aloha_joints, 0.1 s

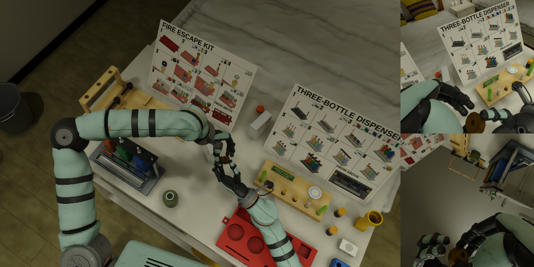R joints 54 28 -39 102 -34 25 -74, 514 76 292, 31 48 82, -24 88 -42, 17, tips 11 22 105, 21 52 106, 5 52 105. L joints 132 68 -99 101 137 -67 83, 520 81 303, -33 -44 -84, -94 7 33, 39, tips 13 -14 104, 20 -65 106, 5 -65 105. Torso joints 171. Base. Camera 168 -58 1192, 38 24 -89, 54 -84 0
[2.308, 1.190, -1.732, 1.766, 2.397, -1.163, 1.444, 0.48, 0.013, -0.014, 0.104, 0.020, -0.065, 0.106, 0.005, -0.065, 0.105, 0.947, 0.487, -0.677, 1.783, -0.599, 0.429, -1.289, 0.21, 0.011, 0.022, 0.105, 0.021, 0.052, 0.106, 0.005, 0.052, 0.105, 0.171, 0.000, 0.000, 0.000]

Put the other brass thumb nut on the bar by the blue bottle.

[2.308, 1.190, -1.732, 1.766, 2.396, -1.163, 1.444, 0.41, 0.013, -0.019, 0.104, 0.020, -0.059, 0.106, 0.005, -0.060, 0.105, 0.947, 0.488, -0.678, 1.783, -0.599, 0.429, -1.288, 0.03, 0.013, 0.044, 0.098, 0.018, 0.038, 0.100, 0.005, 0.044, 0.101, 0.171, 0.000, 0.000, 0.000]
